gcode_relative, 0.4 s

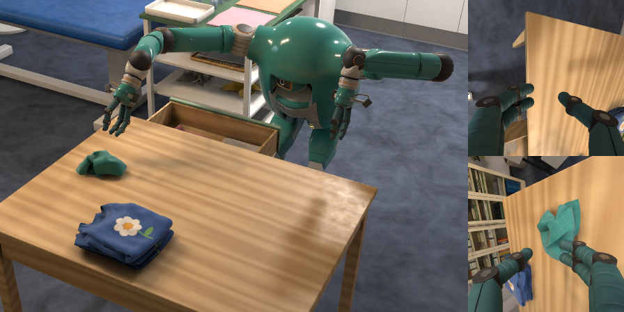R 793 -355 905, 67 -8 -74, -74 0 -67, 39, tips 0 -29 146, 12 27 147, -12 28 147. L 514 293 925, 42 0 -91, 91 -1 42, 35, tips 0 27 146, 12 -26 147, -12 -25 147. Base. Camera 2224 766 1978, -75 -36 -55, -45 89 2

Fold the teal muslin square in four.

T1 G91 G1 X-10.9 Y-16.1 Z-22.5 A0.0 B-1.3 C0.0 S39.0
T2 G91 G1 X0.0 Y0.0 Z0.0 A0.0 B0.0 C0.0 S35.2
